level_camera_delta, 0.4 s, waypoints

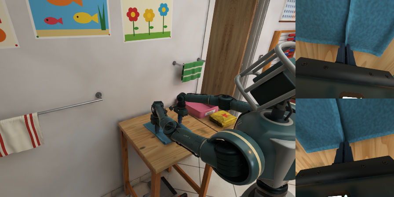R 261 722 1104, 2 100 -1, -53 2 85, 2. L 75 726 978, 0 100 0, 52 0 -85, 3. Base. Camera 762, 0 43 90, 100 -1 0

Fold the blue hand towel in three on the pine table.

R497511506500500500498 L497511504500500500497 B500500500
